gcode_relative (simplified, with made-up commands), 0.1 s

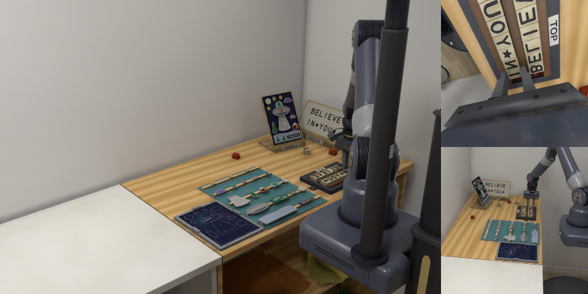R 366 -314 35, -1 0 -100, 100 1 -1, 28. Base. Camera -676 1090 844, 72 -57 -39, -62 -78 -1

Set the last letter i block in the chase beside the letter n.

G91 G1 X0.0 Y0.0 Z0.0 A0.0 B0.0 C0.0 S43.0
